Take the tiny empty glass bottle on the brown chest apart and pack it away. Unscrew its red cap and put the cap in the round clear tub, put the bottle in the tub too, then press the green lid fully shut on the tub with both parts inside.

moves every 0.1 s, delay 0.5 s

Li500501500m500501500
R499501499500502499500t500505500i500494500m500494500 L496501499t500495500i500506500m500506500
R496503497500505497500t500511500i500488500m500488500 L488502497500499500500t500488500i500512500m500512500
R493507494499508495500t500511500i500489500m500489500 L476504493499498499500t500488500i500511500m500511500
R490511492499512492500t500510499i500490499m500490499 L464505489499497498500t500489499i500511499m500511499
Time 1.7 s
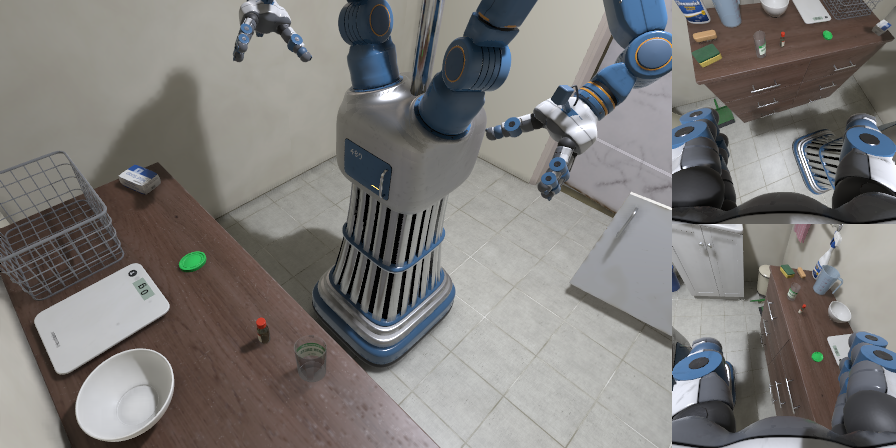C545 R468593460525554419413475457114t500428616i515570617m485570617e497527557 L580608390429567478459486590114t500572616i515429617m485429617e598525460

R487513489498517489500t500510499i500490499m500490499 L455507486499496498500t500490499i500511499m500511499
R483515487497520487500t500511500i500489500m500489500 L450508484499496499500t500489500i500511500m500511500
R482517486495521486500t500511500i500488500m500488500 L447508483499496499500t500488500i500512500m500512500
R481517487494522485500t500512500i500488500m500488500 L446509483498495498500t500488500i500512500m500512500
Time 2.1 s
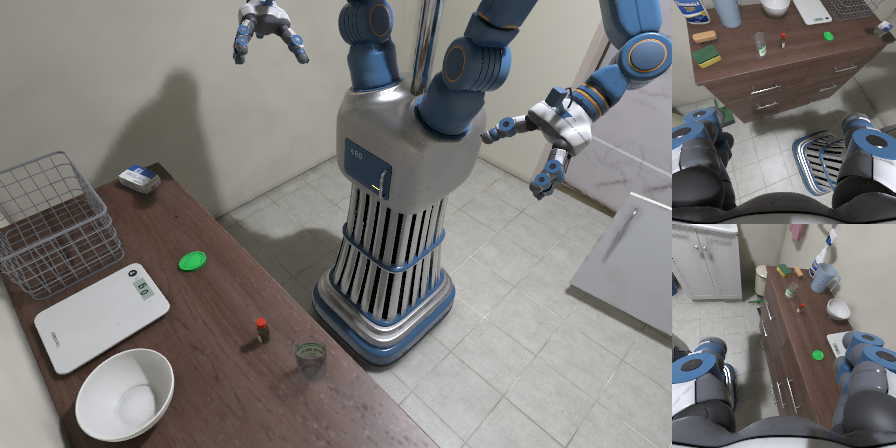C545 R467594459522553418410478462105t500435617i515562618m485562618e497527556 L577609389429567477458486590104t500565617i515438618m485438618e598525460

R481517488494522484500t500511500i500488500m500488500 L445509483498495498500t500488500i500512500m500512500
R481517488492521484500t500511500i500490500m500490500 L446508484498495499500t500488500i500512500m500512500
R481517488491520483500t500503500i500497500m500497500 L446508483498495499500t500488500i500512500m500512500
R481516489490520483500t500510498i500492499m500492499 L446508483499495498500t500497499i500503499m500503499
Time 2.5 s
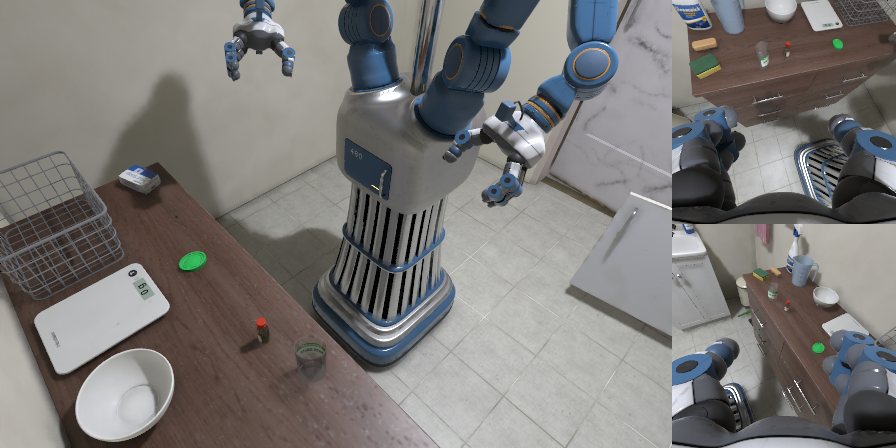C545 R460600454509547412401494487081t500447616i515551617m485551617e493528552 L556612382432568472453489587080t500553616i515450617m485450617e598526458

R481515490489519485500t500502500i500499500m500499500 L448508484499496498500t500490497i500508498m500508498
R483514492489517486500t500508498i500493499m500493499 L451507485498496499500t500496500i500503500m500503500
R484513493489516486500t500500501i500499500m500499500 L453506485498496499500t500493498i500505499m500505499
R485513493488515486500 L453506485498496499500t500500501i500501501m500501501
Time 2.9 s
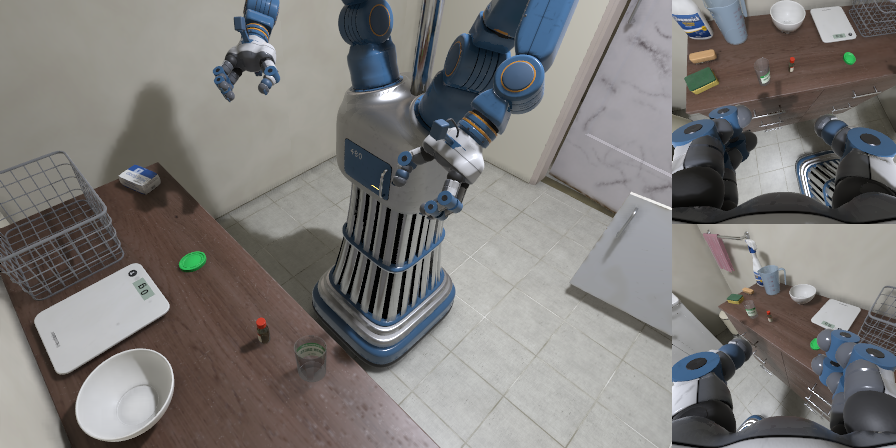C545 R452608448490538408404519518057t500459616i515539618m485539618e485530545 L532616375436569466446492584054t500539616i515462617m485462617e596528447

R484513493487514486500i500501500m500501500 L452506485498496499500t500497499i500503499m500503499
R483514492486515485500t500499500 L450508484498496499500t500502501i500500501m500500501
R483514492484515485500 L448509484497496499500
R485514493483513486500 L453516485494496503500i500499501m500499501e463522483
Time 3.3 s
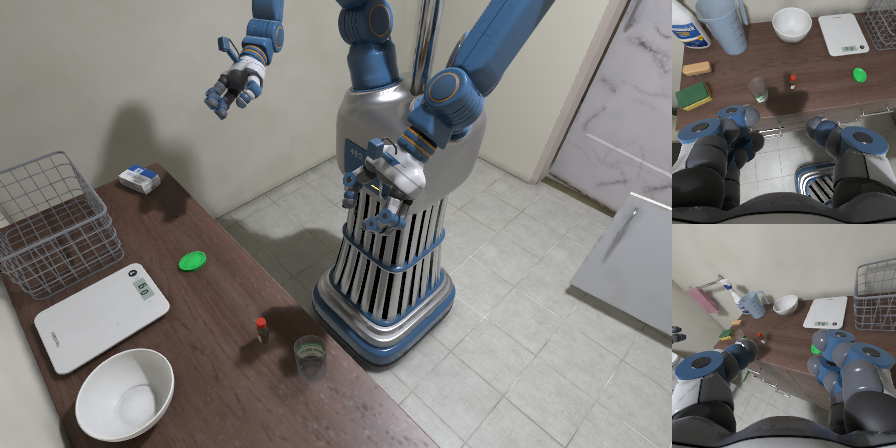C545 R444615444473527408419545537048t500465615i515535617m485535617e476534535 L510620368440571461441495581040t500532615i515469617m485469617e589534432

R486513495484512487500 L460522488491496507500e486531468
R489512495486510489500e474530497 L473523490490497510500e500533463
R493510495488508492500e462541520 L489521495490498511500e509530467
R491507499489507493500e461546530 L496517499490500511500e514528470
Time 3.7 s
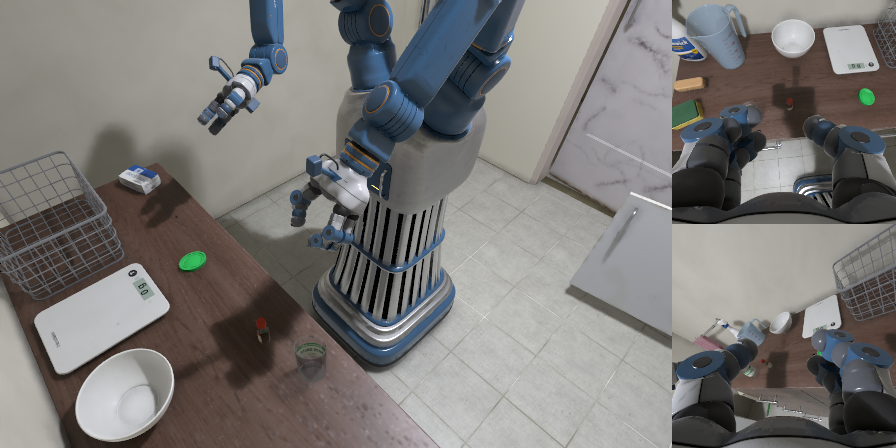C545 R437621440457517411441570542049t500463616i515535617m485535617e468542525 L489624361444571457437497577037t500530615i515470617m485470617e567537427

R490505500489506493500e471541523 L498516501490500511500
R491507497487506493500e479538509 L501522500489500513500
R489512495482508490500 L503531500485500517500
R487513496480509489500 L502537501483500519500
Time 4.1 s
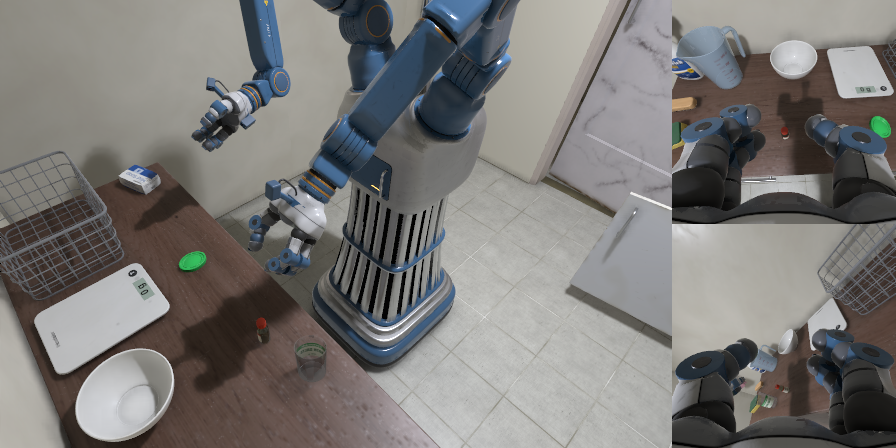C545 R431627437445506417462587532049t500463616i515535617m485535617e458553518 L474633357440559446433500574039t500532616i515470617m485470617e557549416

R488512497482507491500 L500540500484501519500
R492509499486505494500 L499536499486501516500
R495506500490504496500 L499527499490500511500
R497503499494502497500 L500517499494500506500
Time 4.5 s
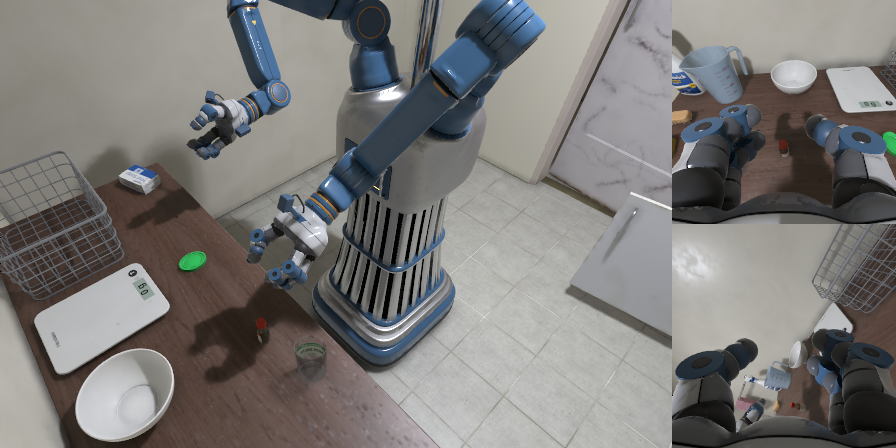C545 R427630436436498423476596517049t500463616i515535617m485535617e444572527 L473642357432537437433501574039t500532616i515470617m485470617e561562404

R499501500 L500507500
hold
hold
hold
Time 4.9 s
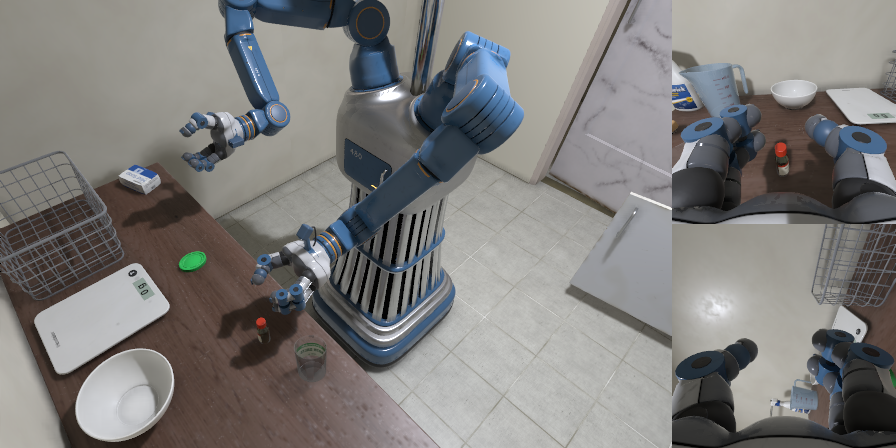C545 R422635435428489432490599495049t500463616i515535617m485535617e440587524 L473658357426505433433500574039t500532616i515470617m485470617e559590394

hold
hold
hold
hold
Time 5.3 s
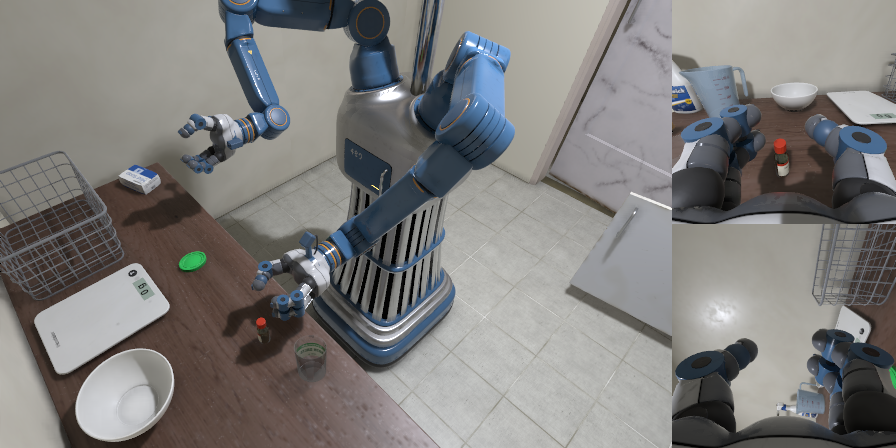C545 R422636435427488433491599491049t500463616i515535617m485535617e439590524 L472661356426500433433500574039t500532616i515470617m485470617e558598393

L495501496
L489502490
L483504485
L478506481
L480508481
L483510485
L487512488
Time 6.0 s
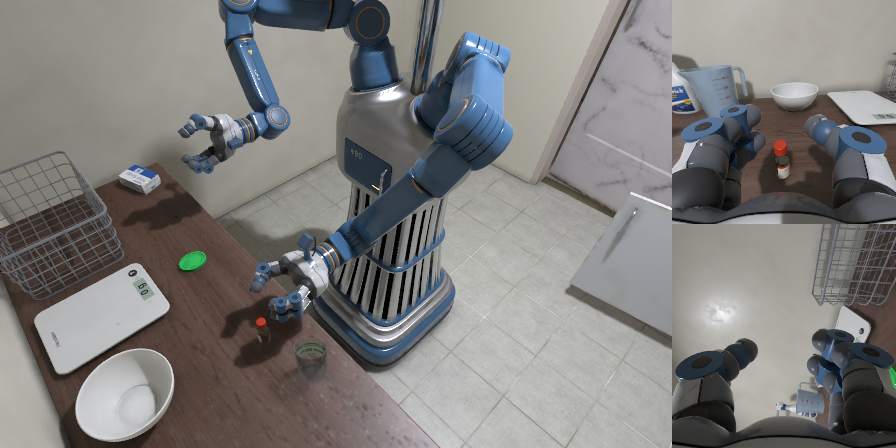C545 R422636435427488433491599492049t500463616i515535617m485535617e439590524 L471661355426500433433500574039t500532616i515470617m485470617e557598393

L489513490
L491512492
L492510494
L496506496
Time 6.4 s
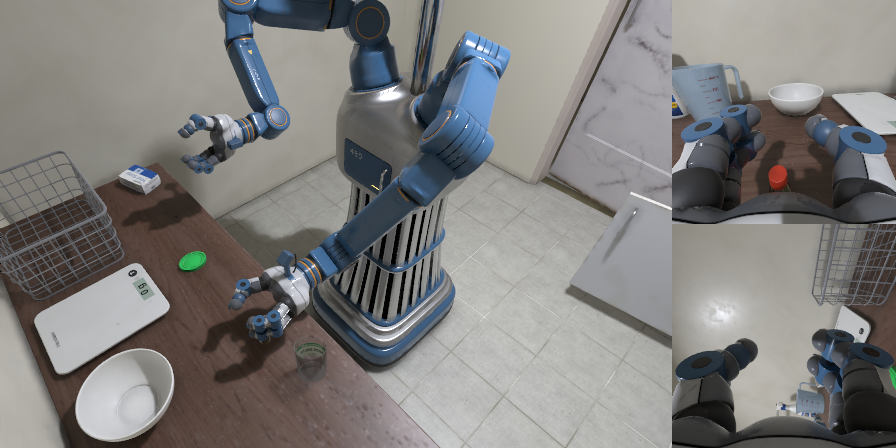C545 R421636435427488433491599492049t500463616i515535617m485535617e439590524 L462664347426500433433500574039t500532616i515470617m485470617e552604395

hold
hold
hold
hold
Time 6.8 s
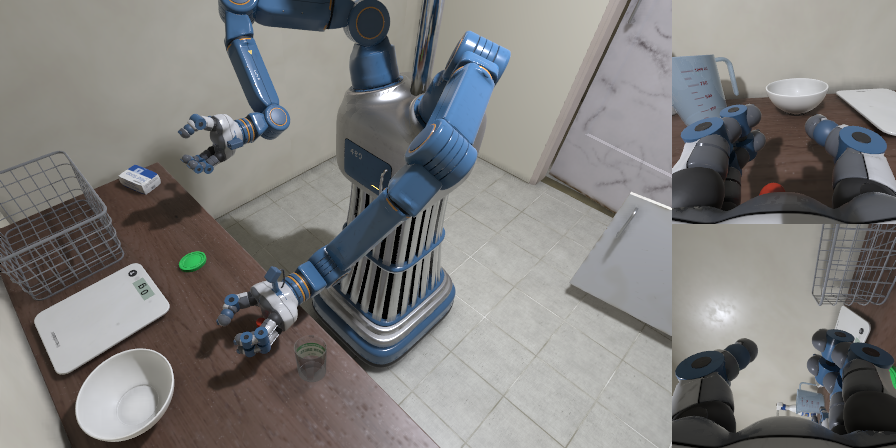C545 R422636435427488433491599492049t500463616i515535617m485535617e439590524 L457670343426500433433500574039t500532616i515470617m485470617e547612397

Lt500492500i500501501m500501501
Lt500480501i499503504m500503504
Lt500466496i498505506m500505506
Lt500465491i497503506m500503506
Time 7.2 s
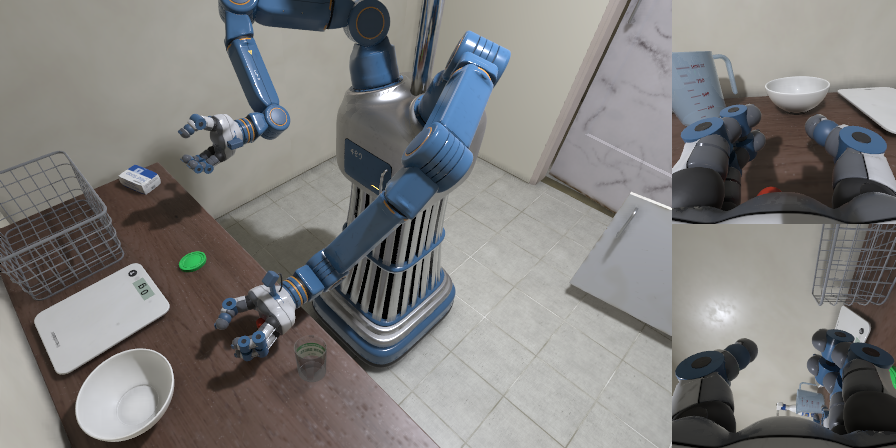C545 R422636435427488433491599492049t500463616i515535617m485535617e439590524 L456671342426500433433500574039t500532616i515470617m485470617e546614397

Li498506503m500506503
Li499505500m500505500
Lt500495497i499506499m500505499
Lt500501500i501519493m499519493
Lt500511506i503544457m500544458
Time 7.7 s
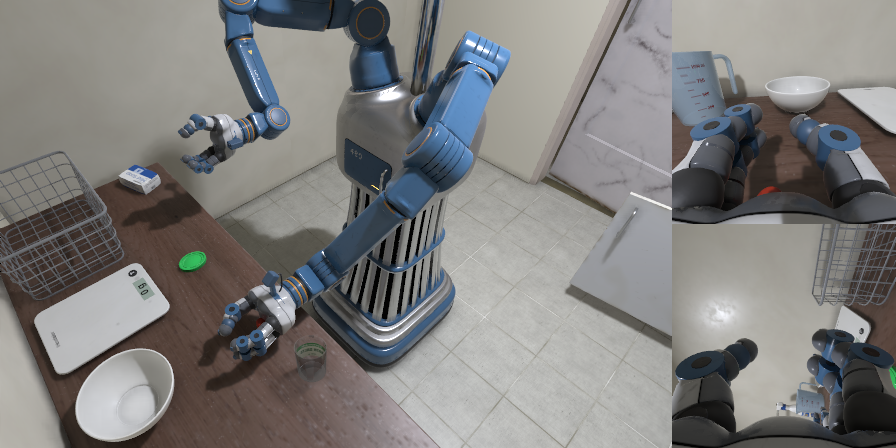C545 R422636435427488433491599492049t500463616i515535617m485535617e439590524 L456671342426500433433500574018t500511617i514471622m485471622e546614397

Lt500522510i503533422m500534421
Lt500522508i501509415m501507415
Lt500517505i496488432m504488431
Lt500510502i498478458m503478459
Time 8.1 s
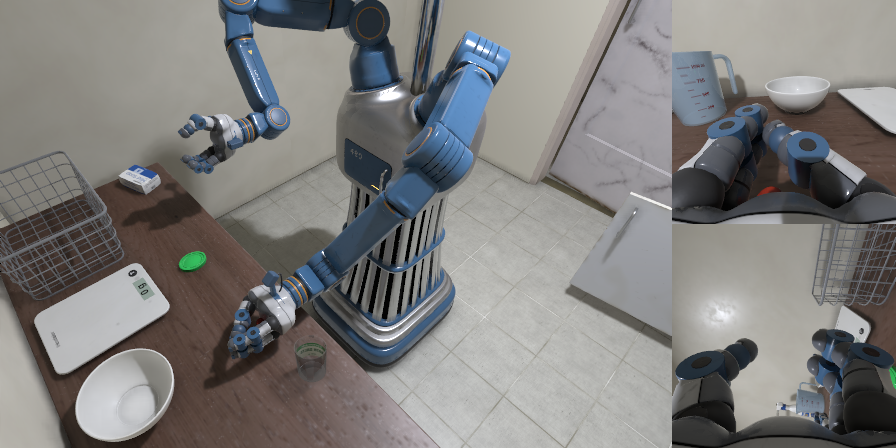C545 R422636435427488433491599492049t500463616i515535617m485535617e439590524 L456671342426500433433500574000t500493609i512476624m485476624e546614397

Li500485482m500481479
Lt500505501i499485483m500482480
L500498501m500481480
L500491501m500479479
